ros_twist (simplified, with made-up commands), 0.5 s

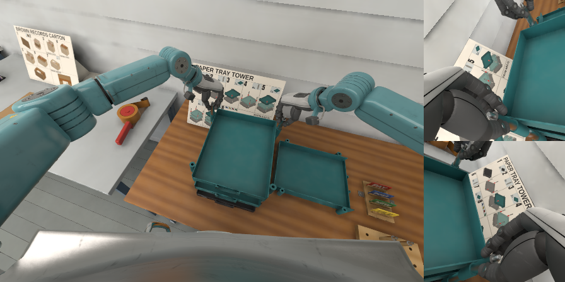R 501 -233 264, 0 0 -100, 86 51 0, 8, tips 15 32 124, 24 54 126, 7 57 125. L 564 14 263, 0 0 -100, -50 87 0, 8, tips 15 -35 125, 24 -57 126, 6 -59 125. Base. Camera 104 2 715, 56 2 -83, 3 -100 0

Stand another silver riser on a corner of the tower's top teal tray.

right_twist: {linear: {x: 0.000, y: 0.000, z: 0.000}, angular: {x: 0.00, y: 0.00, z: 0.00}}
right_gripper: {position: 0.011}
right_thumb: {thumb_x: 0.000, thumb_y: -0.009, thumb_z: 0.002}
right_index: {index_x: 0.001, index_y: 0.007, index_z: 0.002}
right_middle: {middle_x: 0.000, middle_y: 0.007, middle_z: 0.002}
left_twist: {linear: {x: 0.000, y: 0.000, z: 0.000}, angular: {x: 0.00, y: 0.00, z: 0.00}}
left_gripper: {position: 0.011}
left_thumb: {thumb_x: 0.000, thumb_y: 0.010, thumb_z: 0.002}
left_index: {index_x: 0.002, index_y: -0.007, index_z: 0.001}
left_middle: {middle_x: 0.000, middle_y: -0.006, middle_z: 0.001}
cmd_vel: {linear: {x: 0.000, y: 0.000}, angular: {z: 0.000}}
